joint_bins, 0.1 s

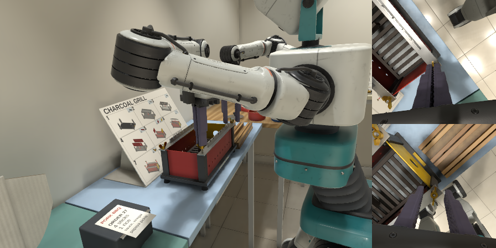R joints 111 40 -97 119 -73 88 -60, 368 -135 991, 0 0 -100, -67 -74 0, 41. L joints 117 49 -97 128 112 -90 -34, 324 172 1013, 0 0 -100, -93 38 0, 2. Torso joints 346. Base. Camera -52 764 1279, 56 -78 -29, -82 -56 -8

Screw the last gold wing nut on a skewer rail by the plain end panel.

128 128 128 128 128 128 128 81 127 128 127 128 127 129 128 1 128 128 128 128
